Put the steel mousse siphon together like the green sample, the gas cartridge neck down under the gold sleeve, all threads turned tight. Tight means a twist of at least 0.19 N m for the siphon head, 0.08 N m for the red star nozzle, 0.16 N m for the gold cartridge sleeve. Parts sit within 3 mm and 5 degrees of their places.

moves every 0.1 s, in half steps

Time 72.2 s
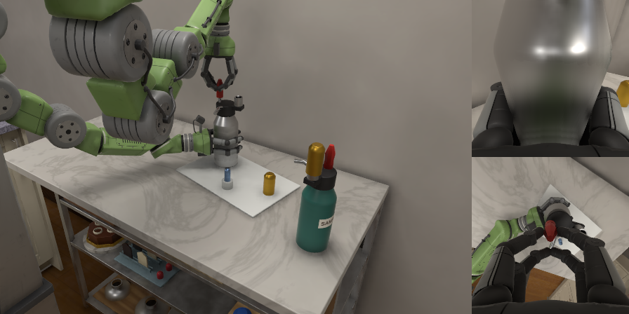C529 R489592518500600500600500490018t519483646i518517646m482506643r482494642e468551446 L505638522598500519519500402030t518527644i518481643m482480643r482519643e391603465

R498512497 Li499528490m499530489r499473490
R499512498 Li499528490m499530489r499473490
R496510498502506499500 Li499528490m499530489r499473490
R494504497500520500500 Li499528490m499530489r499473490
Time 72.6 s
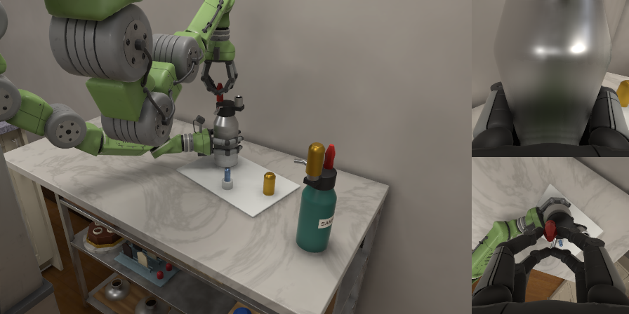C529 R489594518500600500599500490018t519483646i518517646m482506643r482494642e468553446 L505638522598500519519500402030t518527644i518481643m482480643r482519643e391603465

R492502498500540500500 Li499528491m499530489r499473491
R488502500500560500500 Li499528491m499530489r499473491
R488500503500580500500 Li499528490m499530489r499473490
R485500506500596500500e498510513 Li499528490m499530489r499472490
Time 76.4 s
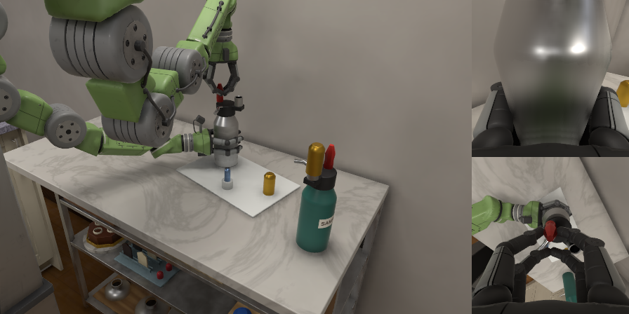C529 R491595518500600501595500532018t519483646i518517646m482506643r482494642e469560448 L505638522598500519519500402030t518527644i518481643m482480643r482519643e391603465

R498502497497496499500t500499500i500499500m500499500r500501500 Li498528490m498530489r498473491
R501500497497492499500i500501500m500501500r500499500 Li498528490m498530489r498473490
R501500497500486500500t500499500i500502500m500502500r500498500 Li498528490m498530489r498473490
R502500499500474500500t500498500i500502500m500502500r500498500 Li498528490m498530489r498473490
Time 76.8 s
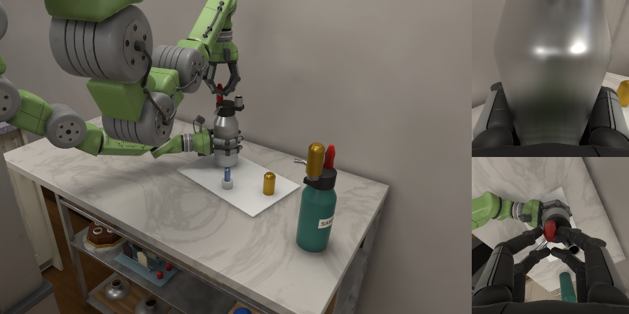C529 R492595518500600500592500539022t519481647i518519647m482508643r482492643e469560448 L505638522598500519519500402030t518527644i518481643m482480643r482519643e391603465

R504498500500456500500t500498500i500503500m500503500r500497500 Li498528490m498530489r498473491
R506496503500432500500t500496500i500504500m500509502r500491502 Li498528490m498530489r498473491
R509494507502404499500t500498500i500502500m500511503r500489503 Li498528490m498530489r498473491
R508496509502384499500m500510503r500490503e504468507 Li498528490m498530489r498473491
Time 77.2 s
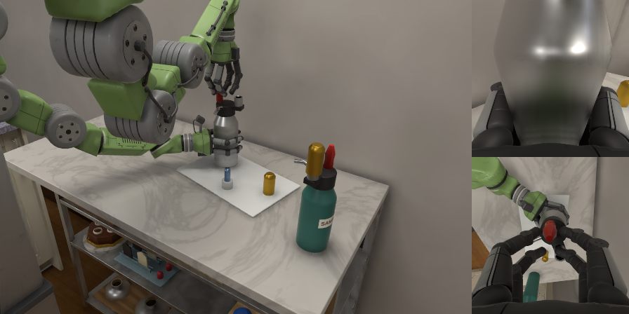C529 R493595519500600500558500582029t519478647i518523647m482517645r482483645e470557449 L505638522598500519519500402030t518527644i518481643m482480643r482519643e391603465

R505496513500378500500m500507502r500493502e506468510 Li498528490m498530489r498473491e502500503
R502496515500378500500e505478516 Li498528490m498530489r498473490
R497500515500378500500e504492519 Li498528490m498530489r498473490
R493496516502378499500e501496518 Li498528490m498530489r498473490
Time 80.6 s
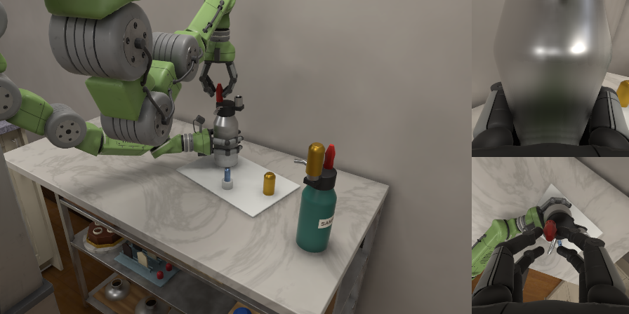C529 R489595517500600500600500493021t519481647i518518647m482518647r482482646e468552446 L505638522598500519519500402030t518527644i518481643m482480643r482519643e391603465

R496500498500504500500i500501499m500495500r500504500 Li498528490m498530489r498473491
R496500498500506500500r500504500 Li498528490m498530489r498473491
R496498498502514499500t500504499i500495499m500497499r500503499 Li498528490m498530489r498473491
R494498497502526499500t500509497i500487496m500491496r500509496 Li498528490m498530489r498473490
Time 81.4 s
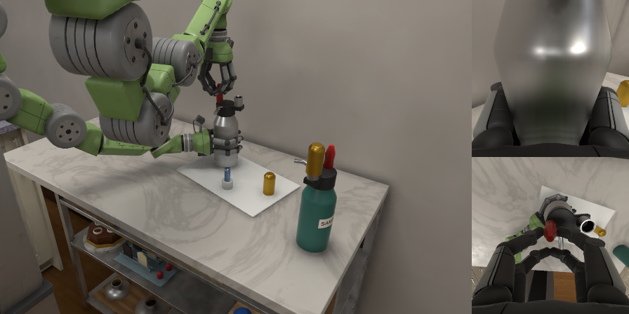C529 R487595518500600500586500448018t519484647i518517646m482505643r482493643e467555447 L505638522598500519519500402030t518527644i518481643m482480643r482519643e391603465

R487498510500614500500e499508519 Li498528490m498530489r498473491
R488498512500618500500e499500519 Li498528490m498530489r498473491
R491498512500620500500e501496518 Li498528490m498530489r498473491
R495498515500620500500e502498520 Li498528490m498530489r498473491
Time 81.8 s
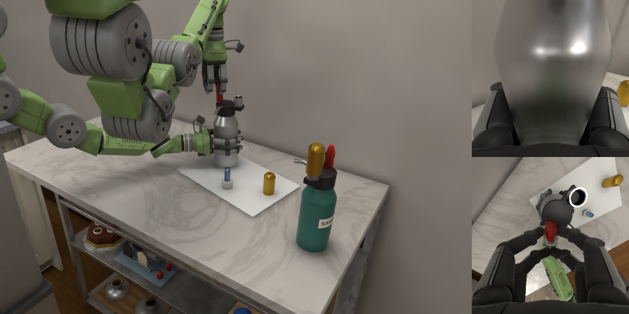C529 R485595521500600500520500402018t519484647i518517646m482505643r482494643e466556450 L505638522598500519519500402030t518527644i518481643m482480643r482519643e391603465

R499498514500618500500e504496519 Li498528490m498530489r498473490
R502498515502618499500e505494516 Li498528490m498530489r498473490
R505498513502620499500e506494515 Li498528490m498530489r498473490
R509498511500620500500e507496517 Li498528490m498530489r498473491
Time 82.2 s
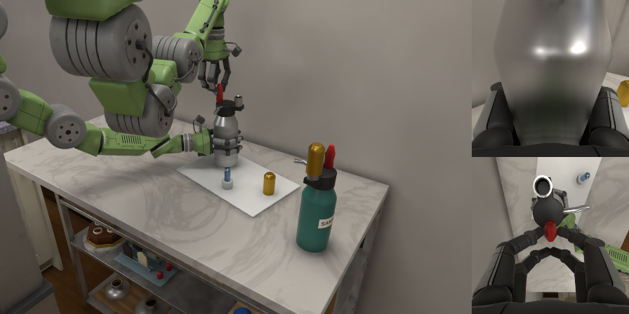C529 R486595525500600500440500420018t519484647i518518646m482505643r482494643e467555453 L505638522598500519519500402030t518527644i518481643m482480643r482519643e391603465

R511498507501618502500e512498516 Li498528490m498530489r498473491
R514498504500618500500e512500512 Li498528490m498530489r498473491
R516498500500620500500e511498507 Li498528490m498530489r498473491
R517498497500620500500e510498506 Li498528490m498530489r498473490
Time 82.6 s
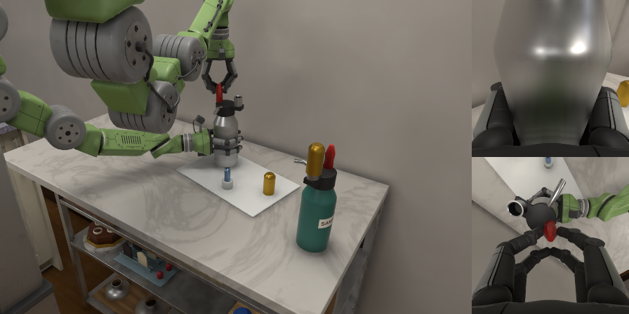C529 R489595526500600500400500493018t519484647i518518647m482505643r482494643e469555455 L505638522598500519519500402030t518527644i518481643m482480643r482519643e391604464

R515498494500618500500e510500501 Li498528490m498530489r498473490
R515498489500620500500e509502499 Li498528490m498530489r498473490
R512498486502620499500e508500493 Li498528490m498530489r498473491
R509498483502618499500e506500490 Li498528490m498530489r498473491
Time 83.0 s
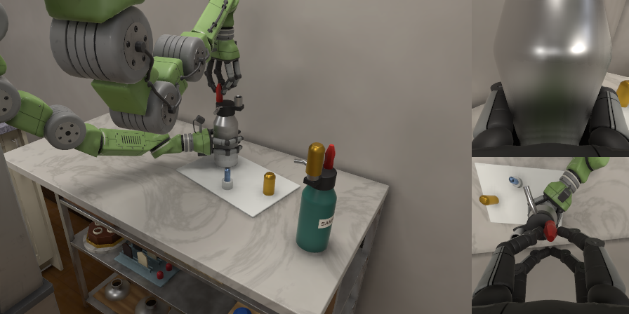C529 R492595525500600500422500562018t519484647i518517647m482505643r482494643e470555454 L505638522598500519519499402030t518527644i518481643m482480643r482519643e391603464

R506498483500618500500e504502491 Li498528490m497530489r498473491
R504498479501620502500e504504491 Li498528490m497530489r498473490
R500498479501620502500e502504487 Li498528490m497530489r498473490
R497498479500618500500e498506489 Li498528490m497530489r498473490
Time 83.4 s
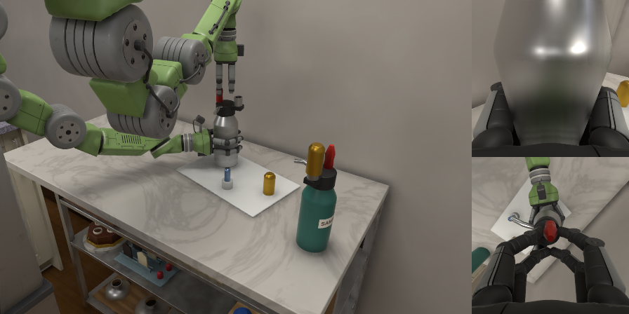C529 R494595522500600500506500600018t519484647i518517646m482505643r482494643e471556451 L505638522598500519519499402030t518527644i518481643m482480643r482519643e391603465

R493498481500618500500e497506490 Li498528490m497530489r498473491
R489498481500620500500e495508491 Li498528490m497530489r498473491
R486498485500608500500 Li498528490m497530489r498473491
R487498489500590500500 Li498528490m497530489r498473490
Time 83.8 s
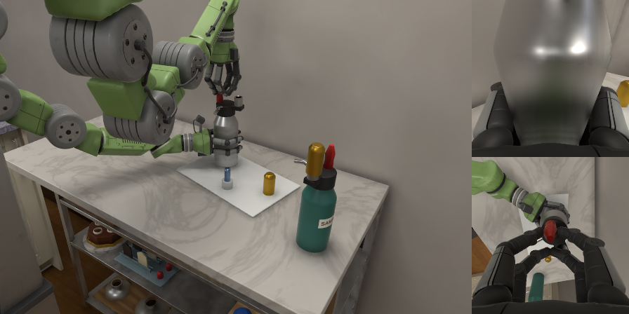C529 R493595519500600500571500570018t519484647i518517646m482505643r482494643e470558448 L505638522598500519519500402030t518527644i518481643m482480643r482519643e391603465

R489498493500564500500 Li498528490m497530489r498473490
R491498493500542500500 Li498528490m497530489r498473491
R495498496500524500500 Li498528490m497530489r498473491
Li498528490m497530489r498473491
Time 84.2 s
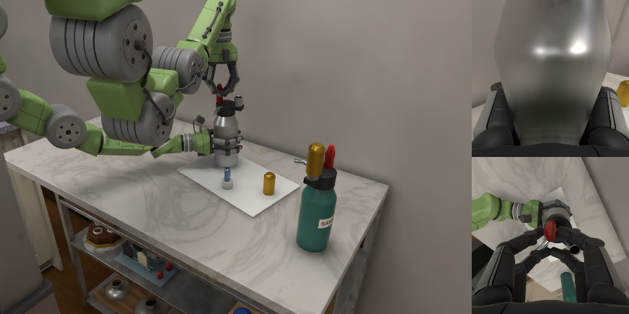C529 R491595518500600500594500534018t519484647i518517646m482505643r482494643e469560448 L505638522598500519519500402030t518527644i518481643m482480643r482519643e391603465

Li498528490m497530489r498473490
Li498528490m497530489r498473490
Li498528490m497530489r498473491
Rt500508497i500489496m500495498r500505498 Li498528490m497530489r498473491
R498498497500498500500t500501500i500499500m500499500r500501500 Li498528490m497530489r498473491
R498498497500492500500t500499500i500501500m500501500r500499500 Lt501471487i498528490m497530489r498473490
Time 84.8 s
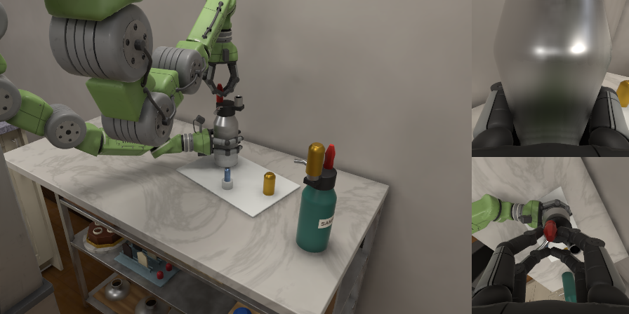C529 R491595518500600500594500533019t519483647i518518647m482506644r482493643e469560448 L505638522598500519519499402030t518527644i518481643m482480643r482519643e391603465

R501498497500486500500t500498500i500501500m500501500r500498500 Li498528490m497530489r497473490
R502498499500474500500t500498500i500502500m500502500r500498500 Li498528490m497530489r498473490
R504498500500458500500t500498500i500502500m500503500r500497500 Li498528490m497529489r498473491
R505496501500432500500t500495499i500505499m500511501r500491501 Li498528490m497529489r498473491
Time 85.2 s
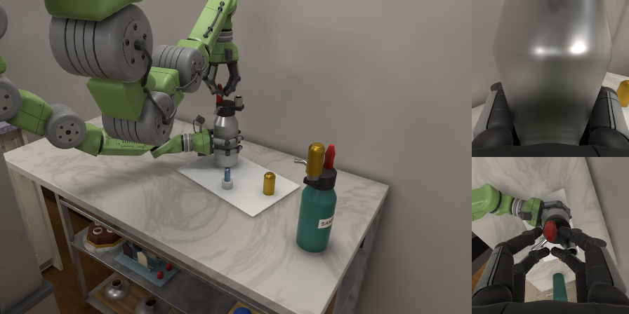C529 R492595518500600500589500546023t519481647i518520647m482508644r482491643e469559449 L505638522598500519519500402030t519527644i518481643m482480643r482519643e391603465

R509496507500404500500t500497499i500503499m500512502r500489502e506472506 Lt499471487i498528490m498529489r498473491
R509498511500386500500i500501500m500511502r500490502e505466509 Li498528490m498529489r498473490
R505498513500380500500r500494502e504472511 Li498528490m498529489r498473490
R499498514502378499500m500504501r500496501e505486516 Li498528490m498529489r498473490
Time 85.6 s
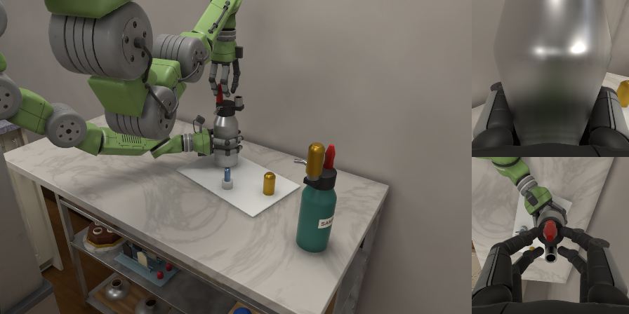C529 R494595521500600500528500596029t519477646i518523646m482520646r482480646e470553450 L505638522598500519519500402030t519527644i518481643m482480643r482519643e392602465

R496496516502378499500r500498501e503494517 Li498528490m498529489r498473491
R493498516500378500500e502498520 Li498528490m498529489r498473491
R492496514500378500500e501496518 Li498528490m498529489r498473491
R487498510500378500500e498496513 Li498528490m498529489r498473490
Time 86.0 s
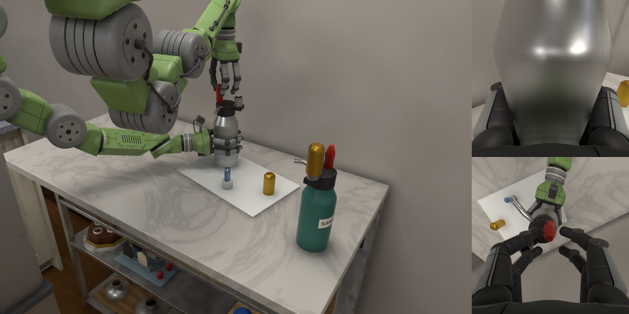C529 R493595524500600500454500589029t519477646i518523647m482522646r482478647e471552453 L505638522598500519519500402030t519527644i518481643m482480643r482519643e391603465

R483498507500378500500e494496510 Li498528490m498529489r498473490
R481498504502378499500e493500509 Li498528490m498529489r498473490
R480498502502378499500e493502504 Li498528490m498529489r498473491
R480498498500378500500e492502502 Li498528490m498529489r498473491
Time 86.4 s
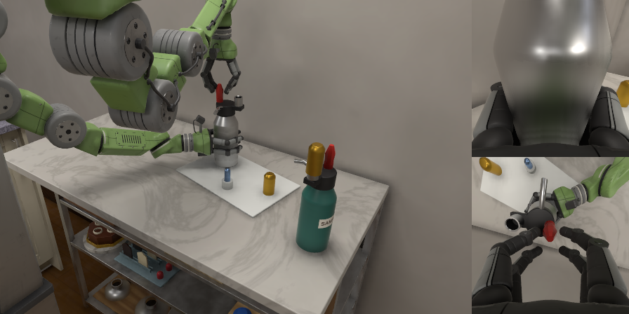C529 R490595526500600500401500511029t519477646i518523647m482522646r482478647e469552454 L505638522598500519519500402030t519527644i518481643m482480643r482519643e391603465

R480498493500376500500e493504500 Li498528490m498529489r498473491
R480498489500376500500e493506495 Li498528490m498529489r498473490
R483498487500378500500e493506492 Li498528490m498529489r498473490
R485498483499378498500e494500490 Li498528490m498529489r498473490
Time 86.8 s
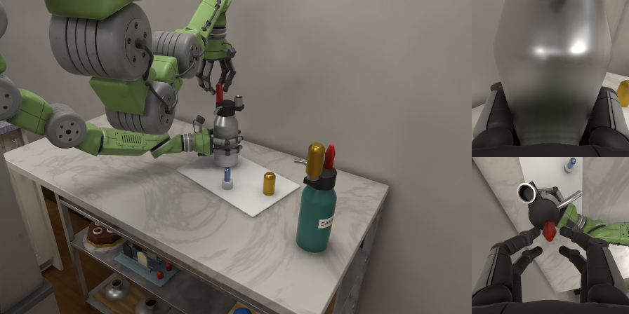C529 R487595525500600500428500430029t519477646i518523647m482522646r482478647e467553452 L505638522598500519519500402030t519527644i518481643m482480643r482519643e391603465

R489498481500378500500e495500487 Li498528490m498529489r498473491
R492498479500376500500e496506486 Li498528490m498529489r498473491
R497500479500376500500e499506487 Li498528490m498529489r498473491
R501498478500378500500e500502488 Li498528490m498529489r498473490
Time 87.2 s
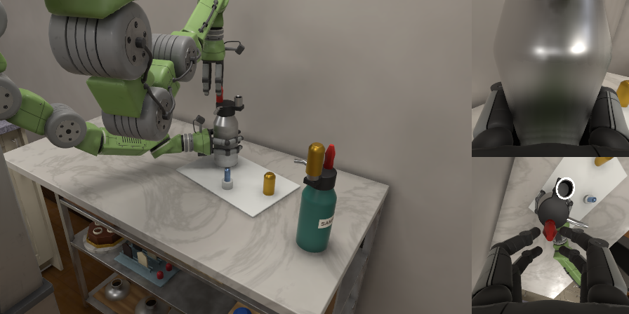C529 R485595522500600500508500400029t519477646i518523647m482522646r482478647e466554449 L505638522598500519519500402030t519527644i518481643m482480643r482519643e391603465

R506498478500378500500e503500489 Li498528490m498529489r498473490
R509498481500378500500e504504491 Li498528490m498529489r498473490
R511498484499378498500e506500494 Li498528490m498529489r498473491
R512498488499390498500e506502499 Li498528490m498529489r498473491
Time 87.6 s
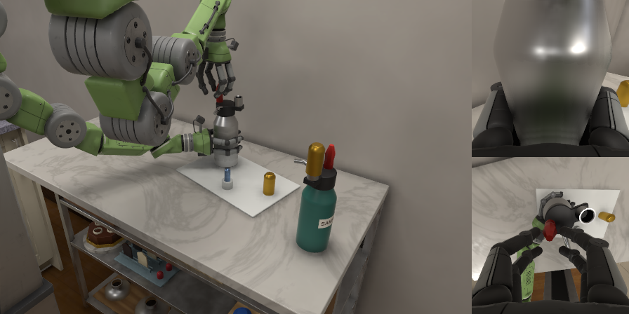C529 R487595518500600500581500442029t519477646i518523647m482522646r482478647e467554446 L505638522598500519519500402030t519527644i518481643m482480643r482519643e391603465

R509498492500408500500 Li498528490m498529489r498473491
R508500493500434500500 Li498528490m498529489r498473490
R504498495500458500500 Li498528490m498529489r498473490
R501498497500476500500 Li498528490m498529489r498473490
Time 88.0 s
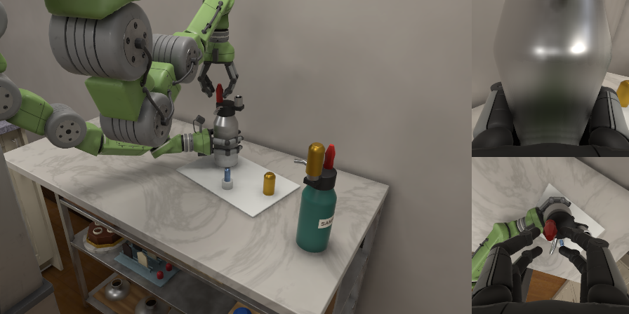C529 R489595517500600500599500489029t519477646i518523647m482522646r482478647e467553445 L505638522598500519519500402030t519527644i518481643m482480643r482519643e391603465

R499498498 Li498528490m498529489r498473491
Li498528490m498529489r498473491
Li498528490m498529489r498473491
Li498528490m498529489r498473490
Rt500504500i500494500m500495500r500505500 Li498528490m498529489r498473490
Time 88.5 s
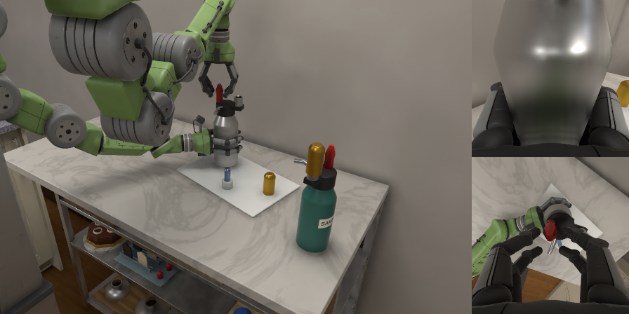C529 R489595517500600500600500493029t519477646i518522647m482522646r482478647e468552446 L505638522598500519519500402030t519527644i518481643m482480643r482519643e391603465

Rt500510500i500490500m500490500 Li498528490m498529489r498473490
Ri500495500m500496500r500505500 Li498528490m498529489r498473491
Rt500499500i500500499m500495500r500505500 Li498528490m498529489r498473491
R498500497500504500500i500500499m500497500r500505500 Li498528490m498529489r498473491
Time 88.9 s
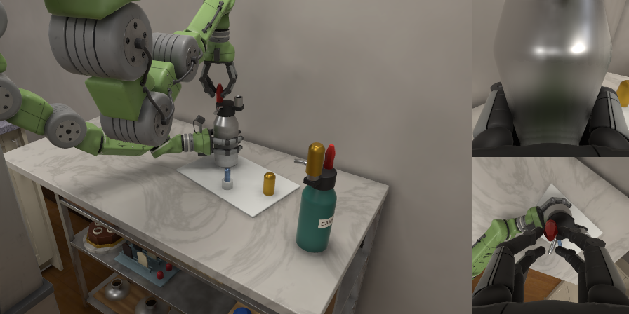C529 R489595517500600500600500493022t519482647i518520647m482515646r482484647e468552446 L505638522598500519519500402030t519527644i518481643m482480643r482519643e391603465

R498500497500506500500t500505499i500492498m500496499r500504499 Li498528490m498529489r498473490
R496498498500514500500t500512497i500485496m500490496r500510496 Li498528490m498529489r498473490
R495498499500526500500t500516494i500479491m500484492r500516492 Li498528490m498529489r498473490
R490498499502544499500t500516494i500478491m500485493 Li498528490m498529489r498473491
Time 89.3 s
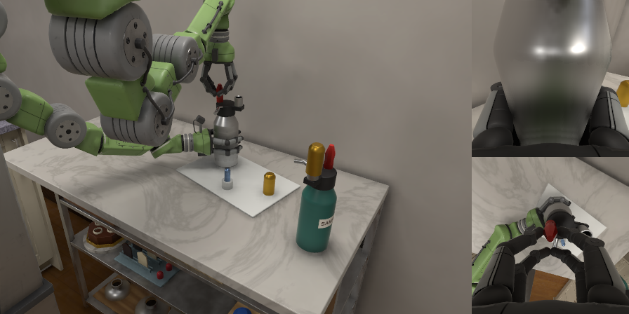C529 R489595518500600500598500479018t519483647i518517647m482506643r482494643e467553446 L505638522598500519519500402030t519527644i518481643m482480643r482519643e391603465

R488498500502562499500i500477490r500510495 Li499528490m498529489r498473491
R486498504500582500500t500516494 Li499528490m498529489r498473491
R485498506500602500500i500477491 Li499528490m498529489r498473490
R485498511500614500500e499508519 Li499528490m498529489r498473490
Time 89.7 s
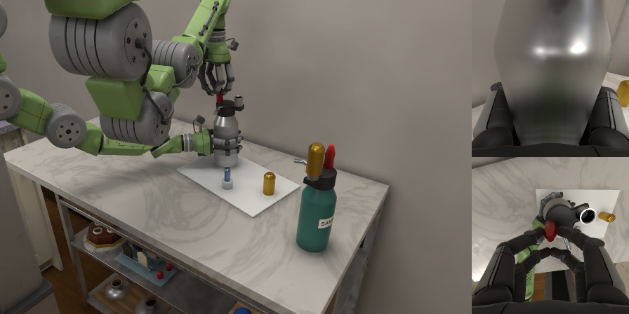C529 R486595519500600500567500426018t519484647i518518647m482505643r482494643e467557448 L505638522598500519519500402030t519527644i518481643m482480643r482519643e391603465

R488498512500618500500e500500516 Li499528490m498529489r498473490
R491498512500618500500e500496516 Li499528490m498529490r498473491
R495498515502618499500e501498518 Li499528490m498529489r498473491
R499498514502618499500e503496517 Li499528490m498529489r498473491
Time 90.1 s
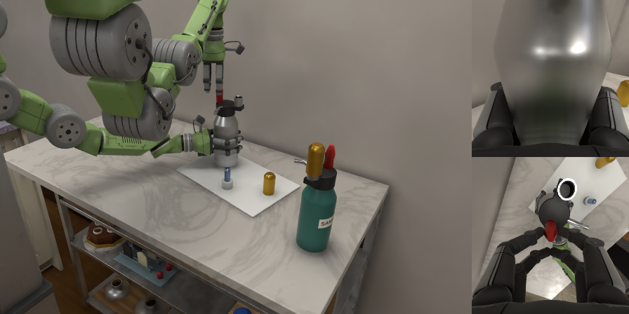C529 R485595522500600500500500400018t519484647i518518647m482505643r482494643e466556450 L505638522598500519519500402030t519527644i518481643m482480643r482519643e391603465

R504498514500620500500e506494518 Li499528490m498529489r498473490
R507498512501620502500e507494517 Li499528490m498529489r498473490
R511498510500620500500e509496516 Li499528490m498529489r498473490
R511498507500618500500e508498514 Li499528490m498529489r498473491
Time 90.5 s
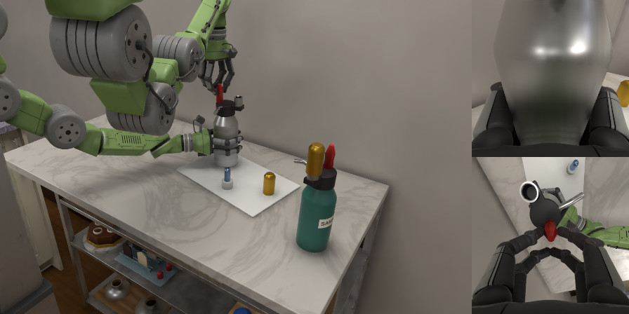C529 R487596525500600500424500435018t519484647i518518647m482505643r482494643e468555454 L505638522598500519519500402030t519527644i518481643m482480643r482519643e391603464

R512498505500618500500e510502513 Li499528490m498529489r498473491
R514498501502618499500e511502507 Li499528490m498529490r498473491
R517498497502620499500e511498503 Li499528490m498529489r498473490
R517498493501620502500e512496500 Li499528490m498529489r498473490
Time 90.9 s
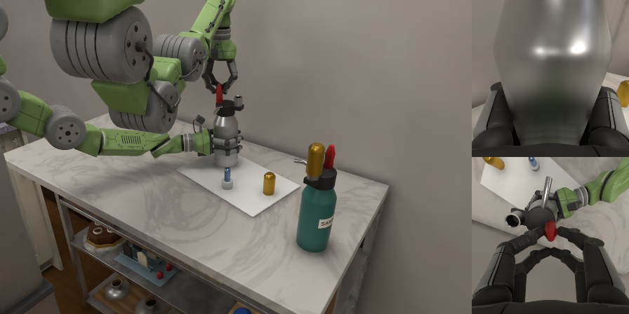C529 R491596526500600500403500524018t519484647i518518647m482505643r482494643e469555455 L505638522598500519519499402030t519527644i518481643m482480643r482519643e391604464

R515498489501620502500e510498497 Li499528490m498529489r498473490
R512498486500620500500e507500496 Li499528490m498529489r498473491
R509498483500618500500e507504496 Li499528490m498529489r499473491
R506498483500618500500e504506491 Li499528490m498529489r499473491
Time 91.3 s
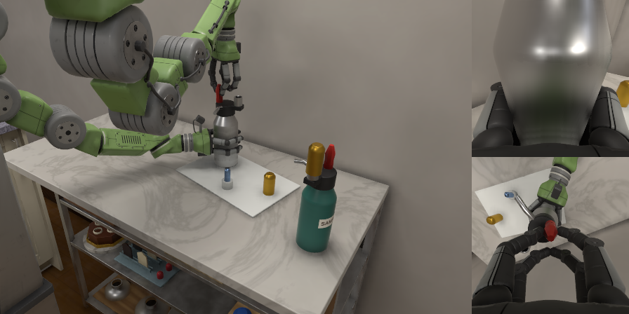C529 R493596524500600500445500583018t519484647i518518647m482505643r482494643e471555453 L505638522598500519519499402030t519527644i518481643m482480643r482519643e391603464

R502498480500620500500e503504489 Li499528490m498529489r499473490
R500498479500620500500e500504488 Li499528490m498529489r499473490
R497498479500618500500e500504488 Li499528490m498529489r499473490
R493498481500618500500e497504488 Li499528490m498529490r499473491
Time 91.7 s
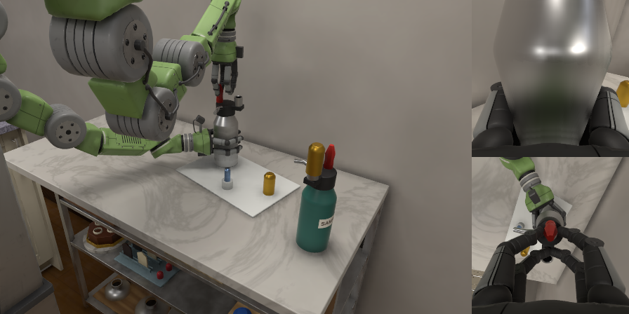C529 R494596521500600500526500597018t519484647i518518647m482505643r482494643e471556450 L505638522598500519519499402030t519527644i518481643m482480643r482519643e391603465

R489498481500620500500e496506489 Li499528490m498529490r499473491
R486498485500608500500 Li499528490m498529490r499473491
R487498489500588500500 Li499528490m498529489r499473490
R489498493500566500500 Li499528490m498530489r499473490
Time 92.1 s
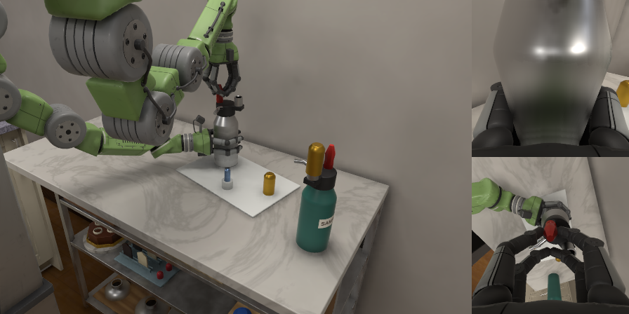C529 R492596518500600500588500547018t519484647i518518647m482505643r482494643e469559448 L505638522598500519519500402030t519527644i518481643m482480643r482519643e391603465

R493498495500544500500 Li499528490m498529489r499473490
R495498496500524500500 Li499528490m498529489r499473491
Li499528490m498529489r499473491
Li499528490m498529489r499473491
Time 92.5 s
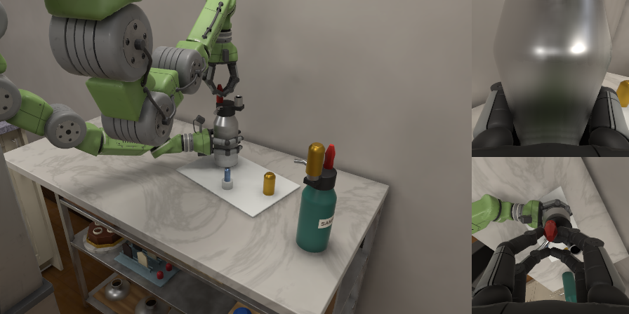C529 R491596518500600500594500533018t519484647i518518647m482505643r482494643e469560449 L505638522598500519519499402030t519527644i518481643m482480643r482519643e391603465

Li499528490m498529489r499473490
Li499528490m498529489r499473490
Rt500508497i500488496m500495498r500505498 Li499528490m498529489r499473490
R498498497500498500500t500501500i500499500m500499500r500501500 Li499528490m498529490r499473491
R498498497500492500500t500499500i500501500m500501500r500499500 Li499528490m498529490r499473491
R501498497500486500500t500499500i500501500m500502500r500498500 Li499528490m498529490r499473491
R502498499500474500500t500498500i500502500m500502500r500498500 Li499528490m498529489r499473490
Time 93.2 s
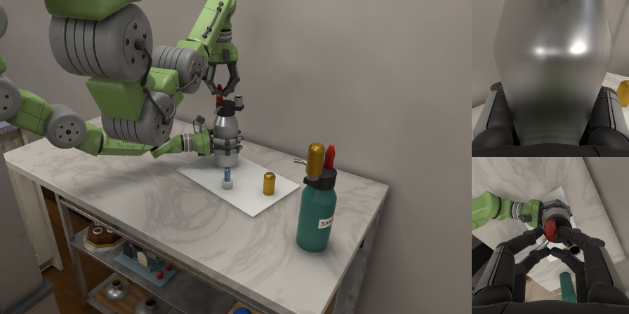C529 R491596518500600500592500538022t519482647i518519648m482507643r482492643e469560448 L505638522598500519519500402030t519527644i518481643m482480643r482519643e391603465

R504498500500458500500t500498500i500502500m500503500r500497500 Li499528490m498530489r499473490
R506498503500434500500t500495499i500505499m500510501r500491501 Li499528490m498529489r499473491
R509496507500406500500t500497499i500503499m500511502r500489502e505476504 Li499528490m498529489r499473491
R508498509500388500500m500510503r500490503e506468506 Li499528490m498529489r499473491
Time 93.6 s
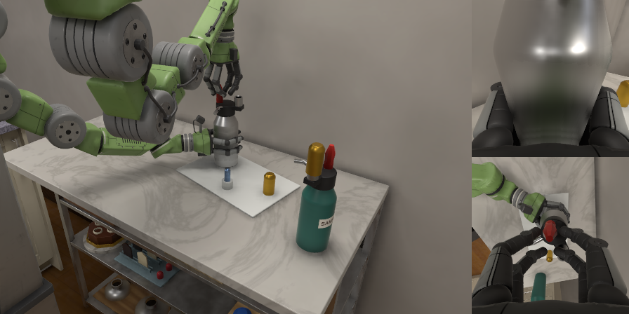C529 R493596519500600500566500575029t519477647i518523647m482515644r482485644e470557449 L505638522598500519519500402030t519527644i518481643m482480643r482519643e391603465

R505498513500382500500i500499500m500507502e505472509 Li499528490m498529489r499473490
R502498515500382500500i500499500r500496501e505488516 Li499528490m498529489r499473490
R497496515502380499500e503494517 Li499528490m498529489r499473490
R492498514500380500500e502496515 Li499528490m498529489r499473491
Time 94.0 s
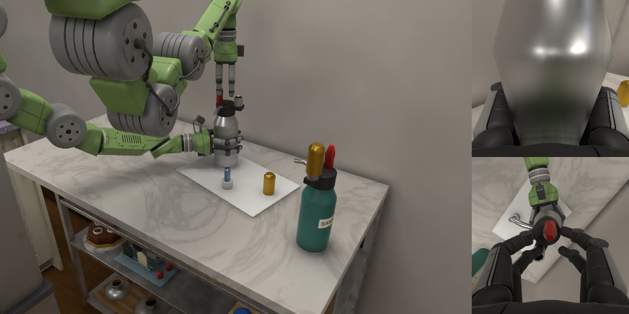C529 R494596523500600500487500599029t519478647i518523647m482521646r482478646e471553451 L505638522598500519519500402030t519527644i518481643m482480643r482519643e391603465

R489498513500382500500m500501501e500496516 Li499528490m498529490r499473491
R490498511500392500500e499496514 Li499528490m498529490r499473491
R490498506500412500500e499500510 Li499528490m498529489r499473490
R490498503500436500500 Li499528490m498529489r499473490
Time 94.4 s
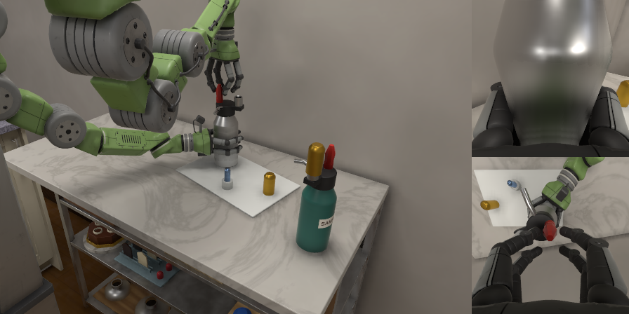C529 R492595525500600500422500563029t519478647i518523647m482523647r482478646e470552453 L505638522598500519519500402030t519527644i518481643m482480643r482519643e391603465

R493498500500458500500 Li499528490m498529489r499473490
R495498499500476500500 Li499528490m498529489r499473491
R496498498 Li499528490m498529489r499473491
Li499528490m498529490r499473491
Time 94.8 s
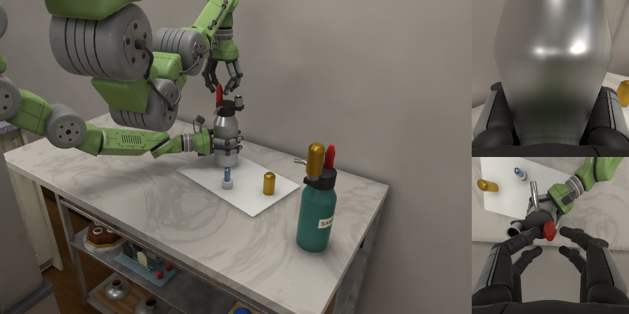C529 R492596526500600500411500545029t519478647i518523647m482523647r482478646e470551454 L505638522598500519519500402030t519527644i518481643m482480643r482519643e391603465

R498498497502500499500 Li499528490m498529489r499473490
Li499528490m498529489r499473490
Li499528490m498529489r499473490
Li499528490m498529489r499473491
Rt500505500i500495500m500494500r500505500 Li499528490m498529490r499473491
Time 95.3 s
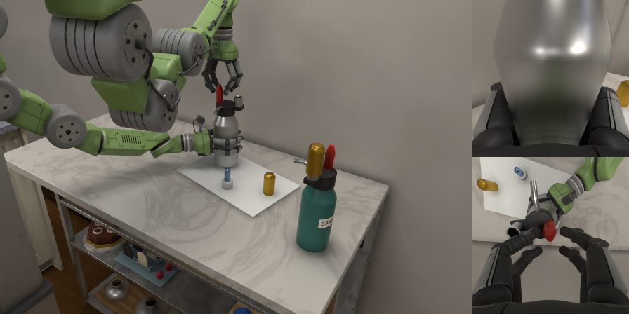C529 R492596526500600500411500545029t519478647i518523647m482523647r482478646e470552454 L505638522598500519519500402030t519527644i518481643m482480643r482519643e391603465

R498498497t500510500r500510500 Li499528490m498529490r499473491
Rt500505500i500495500m500494500r500506501 Li499528490m498529489r499473490
R498500497500502500500t500499500i500495500m500494500r500504500 Li499528490m498529489r499473490
R498500497t500505498i500492498m500493498r500505498 Li499528490m498529489r499473490
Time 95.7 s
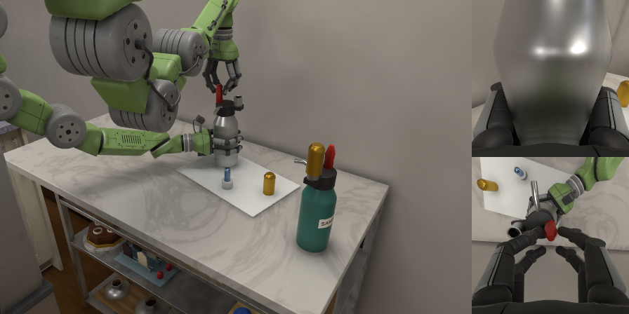C529 R492596526500600500411500545021t519483647i518519647m482517647r482485647e470552454 L505638522598500519519499402030t519527644i518481643m482480643r482519643e391603465

R498498497500504500500t500516494i500480492m500481492r500518492 Li499528490m498529489r499473491
R500498496500514500500t500525488i500470484m500472483r500529484 Li499528490m498529489r499473491
R501498495500528500500t500527487i500466481m500474484r500527484 Li499528490m498529490r499473491
R505498493500544500500m500478487r500522487 Li499528490m499529489r499473490
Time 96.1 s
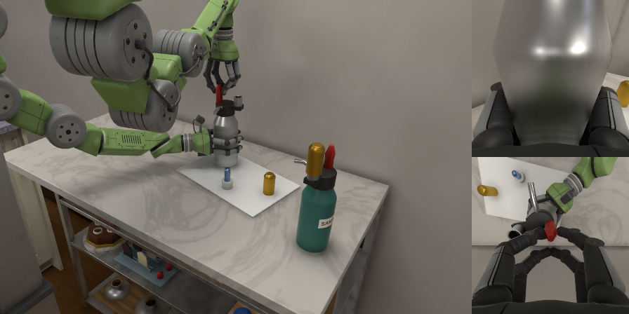C529 R492596526500600500414500552017t519484646i518517647m482505642r482495642e470553454 L505638522598500519519500402030t519527644i518481643m482480643r482519643e391603465

R506498490500562500500t500525488i500466482 Li499528490m499529489r499473490
R505498488500572500500m500479488r500521488 Li499528490m499529489r499473490
R504498486500576500500t500524488i500467482m500480488 Li499528490m499529490r499473491
R504498486500576500500e505508497 Li499528490m499529490r499473491
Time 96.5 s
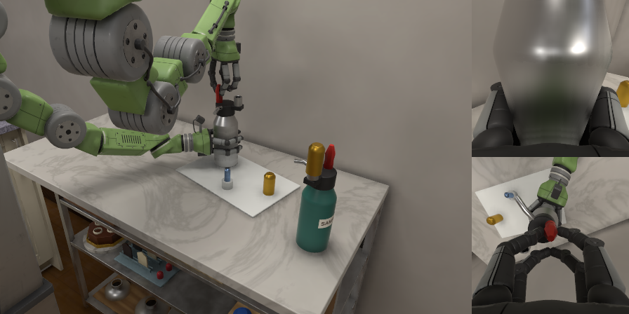C529 R493596524500600500451500587017t519484646i518517647m482505642r482495642e471556453 L505638522598500519519499402030t519527643i518481643m482480643r482519643e391603465

R504498486500576500500t500523489i500468483m500480489r500520489e503498494 Li499528490m499529489r499473491
R501498486500576500500e503500494 Li499528490m499529489r499473490
R498498485500574500500e501504495 Li499528490m499529489r499473490
R496498486500568500500i500468484r500519489e500502493 Li499528490m499529489r499473490
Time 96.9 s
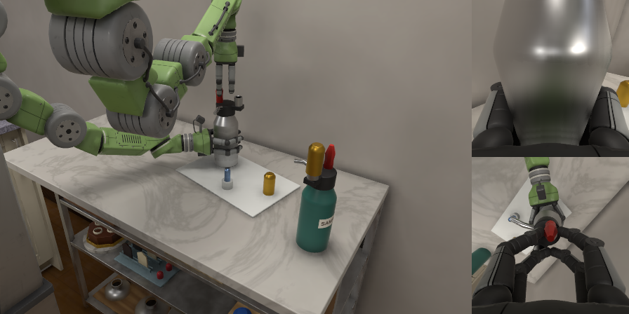C529 R494596522500600500496500600017t518484646i518517647m482505643r482495642e471557451 L505638522598500519519499402030t519527643i518481643m482480643r482519643e391603465

R496498489500558500500e501502497 Li499528490m499529489r499473491
R497498490500548500500e500498496 Li499528490m499529489r499473491
R497498490500538500500t501522490i500469485m500481490r500519490e502500499 Li499528490m499529490r499473491
R496498493500528500500 Li499528490m499529489r499473490
